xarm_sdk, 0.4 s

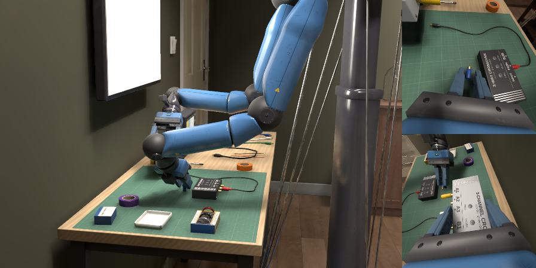R 507 -155 118, 13 77 -63, 99 -16 0, 75. L 424 45 29, -32 -67 -67, -90 44 0, 24. Base. Camera 348 1521 481, 2 -98 -19, -100 -2 1
right.set_servo_cartesian([506.5, -155.2, 118.0, 179.8, -51.2, 81.0])
right.set_gripper_position(675)
left.set_servo_cartesian([423.5, 45.2, 29.3, -179.7, -47.7, -116.4])
left.set_gripper_position(217)
base.move(0.0, 0.0, 0.0)

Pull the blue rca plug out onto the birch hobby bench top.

right.set_servo_cartesian([506.4, -155.3, 119.1, 179.8, -51.4, 81.0])
right.set_gripper_position(586)
left.set_servo_cartesian([422.6, 42.9, 23.6, -179.5, -47.6, -116.5])
base.move(0.1, -0.2, 0.0)
